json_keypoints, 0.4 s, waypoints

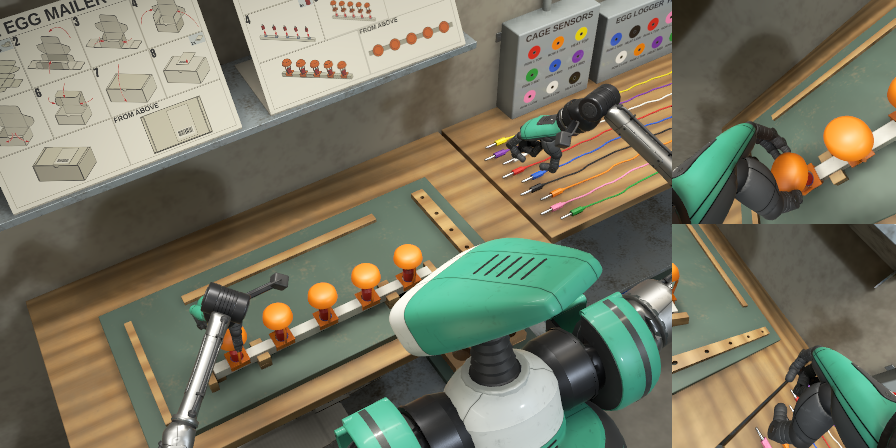R 531 -396 182, 1 1 -100, 90 43 2, 18, tips 17 24 107, 17 70 108, 6 44 74, -10 40 66, -21 39 59. L 503 300 129, -4 2 -100, -100 -2 4, 47, tips 15 -15 124, 24 -77 125, 5 -77 125, -10 -43 56, -22 -42 51. Base. Camera -423 447 1306, 65 -27 -71, -46 -88 -9
{"right": {"points": [529.8, -397.9, 302.1, 513.9, -404.2, 181.8, 548.0, -388.0, 182.4], "thumb": [16.6, 24.1, 106.5], "index": [17.1, 70.0, 107.5], "middle": [6.2, 43.7, 74.5], "ring": [-10.1, 40.4, 65.9], "little": [-21.1, 38.7, 59.2]}, "left": {"points": [507.9, 297.6, 249.3, 469.3, 299.0, 130.8, 536.6, 300.4, 128.0], "thumb": [15.2, -14.7, 124.3], "index": [24.0, -76.7, 125.1], "middle": [5.2, -77.4, 124.8], "ring": [-10.1, -43.1, 55.7], "little": [-22.1, -42.0, 51.0]}, "base": [0.0, 0.0, 0.000]}

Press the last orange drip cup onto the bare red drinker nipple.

{"right": {"points": [530.2, -397.7, 301.7, 514.2, -404.0, 181.4, 548.5, -387.8, 182.0], "thumb": [16.7, 24.2, 106.5], "middle": [6.2, 43.6, 75.2], "ring": [-10.1, 40.5, 65.4], "little": [-21.6, 38.7, 58.7]}, "left": {"points": [508.9, 297.5, 237.6, 477.3, 299.1, 118.9, 529.2, 300.1, 116.5], "thumb": [18.0, -50.2, 115.1], "index": [21.9, -58.6, 121.2], "middle": [5.5, -60.4, 119.8], "ring": [-10.4, -42.6, 55.7], "little": [-21.4, -41.2, 50.9]}}
